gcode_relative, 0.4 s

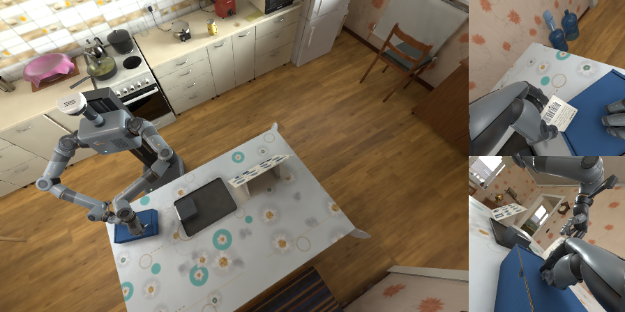R 570 7 93, 25 56 -79, 33 72 61, 0, tips 16 45 122, 24 54 125, 6 50 124, -13 41 62. L 643 106 198, -27 0 -96, -96 -1 27, 33, tips 17 -23 124, 26 -75 125, 6 -71 125, -13 -40 67. Base. Camera 935 695 1403, -45 4 -89, 22 97 -7

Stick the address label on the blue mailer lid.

T1 G91 G1 X0.0 Y0.0 Z0.0 A0.0 B0.0 C0.0 S0.1
T1 M100 (thumb) 0.0 -0.7 -0.8
T1 M100 (index) 0.1 0.1 0.0
T1 M100 (middle) 0.0 0.8 0.3
T1 M100 (ring) 0.0 0.0 -1.2
T2 G91 G1 X-3.8 Y44.2 Z14.9 A0.0 B0.0 C0.0 S31.3
T2 M100 (index) 0.0 3.1 0.0
